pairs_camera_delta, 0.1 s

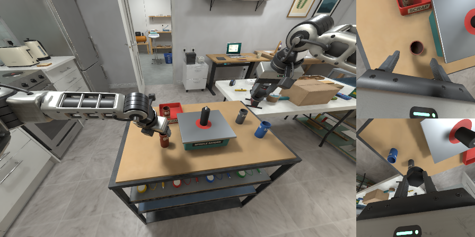R 317 -98 460, 6 48 88, -99 -8 12, 36. L -81 55 507, 14 42 90, 94 21 -25, 81. Base. Head 11 40. Camera 513, 0 -77 -64

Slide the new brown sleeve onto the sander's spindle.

R: position x=+0 y=+0 z=+0 grip=-3 | L: position x=+3 y=+5 z=+12 grip=-5 | base forward=+0 left=+0 turn_left=+0.0
